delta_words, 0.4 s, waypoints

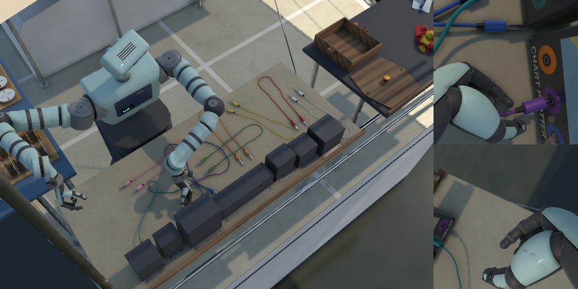R -559 1409 651, 86 50 -5, -44 71 -55, 18, tips 13 18 105, 13 61 105, 5 37 62. L -184 1588 709, -7 33 -94, -37 -88 -29, 10, tips 13 -23 104, 13 -55 105, 5 -36 62. Base. Camera 1628, -3 84 54, 100 3 0

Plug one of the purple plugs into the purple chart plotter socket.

R right 0 tipaway 0 open 1t500500500i500500501m500500500 L right 1 up 1 away 1 close 10t500492500i500506500m500500500 B500500500
